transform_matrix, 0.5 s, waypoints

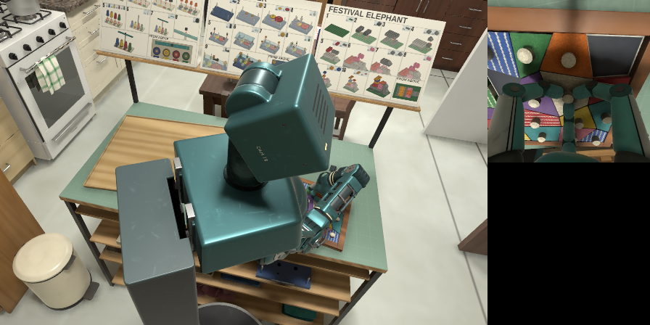R 482 279 14, -1 0 -100, 37 -93 0, 18, tips 0 -19 136, 14 8 135, -15 9 136. Base. Camera -100 -290 965, 28 65 -71, 94 -32 8
matrix: 0.930 0.367 -0.007 0.482 0.367 -0.930 0.000 0.279 -0.006 -0.003 -1.000 0.014; gripper: 0.018; thumb: 0.000 -0.019 0.136; index: 0.014 0.008 0.135; middle: -0.015 0.009 0.136
base: 0.000 0.000 0.000

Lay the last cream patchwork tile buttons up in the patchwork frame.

matrix: 0.930 0.367 -0.007 0.479 0.367 -0.930 0.000 0.280 -0.007 -0.002 -1.000 0.030; gripper: 0.028; thumb: 0.000 -0.022 0.135; index: 0.020 0.012 0.136; middle: -0.020 0.012 0.137
base: 0.000 0.000 0.001
